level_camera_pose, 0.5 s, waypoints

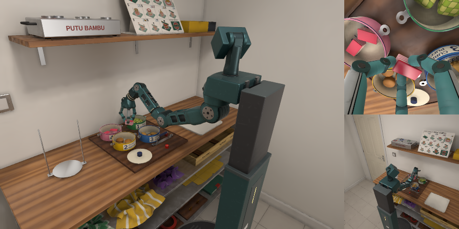R -270 639 1265, -8 99 -8, 96 5 -27, 26, tips 0 -20 152, 19 11 153, -19 11 152. Base. Camera 760, 2 42 91, 100 -4 0
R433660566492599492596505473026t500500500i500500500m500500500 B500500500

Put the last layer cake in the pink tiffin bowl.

R409662557490599491598509483012t500502499i495497498m505498498
